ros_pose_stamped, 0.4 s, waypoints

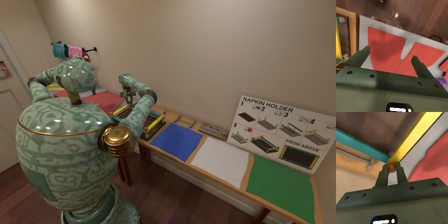R 581 119 91, 16 15 -98, -66 75 1, 21. L 432 356 190, 0 0 -100, 0 100 0, 110. Base. Camera -167 -610 687, 73 39 -57, 47 -88 0
right_pose: {position: {x: 0.5810, y: 0.1192, z: 0.0914}, orientation: {x: -0.353, y: 0.929, z: 0.042, w: 0.102}}
right_gripper: {position: 0.0208}
left_pose: {position: {x: 0.4319, y: 0.3556, z: 0.1898}, orientation: {x: 0.000, y: -1.000, z: 0.000, w: 0.000}}
left_gripper: {position: 0.1100}
base: {forward: 0.0000, left: 0.0000, turn_left: 0.000}

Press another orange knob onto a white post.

right_pose: {position: {x: 0.5817, y: 0.1186, z: 0.0914}, orientation: {x: -0.351, y: 0.930, z: 0.040, w: 0.099}}
right_gripper: {position: 0.0358}
left_pose: {position: {x: 0.4321, y: 0.3554, z: 0.1896}, orientation: {x: 0.000, y: -1.000, z: 0.000, w: 0.000}}
base: {forward: 0.0001, left: 0.0003, turn_left: 0.000}
